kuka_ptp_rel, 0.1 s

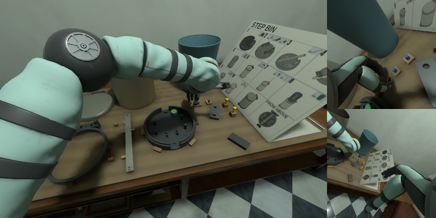R joints 159 87 -79 114 -115 126 -162, 419 -209 1165, 0 0 -100, 100 0 0, 81, tips 13 -10 103, 18 89 104, 3 90 105. L joints 134 28 -122 70 112 -71 114, 692 37 846, 0 0 -100, -91 -41 0, 30, tips 13 -18 105, 18 -61 105, 3 -60 105. Torso joints 102. Base. Camera 259 23 1202, 70 24 -68, 25 -96 -9

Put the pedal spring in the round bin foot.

L: PTP_REL {A1 -0.67, A2 -0.34, A3 -0.19, A4 -0.08, A5 -0.76, A6 0.53, A7 0.47}
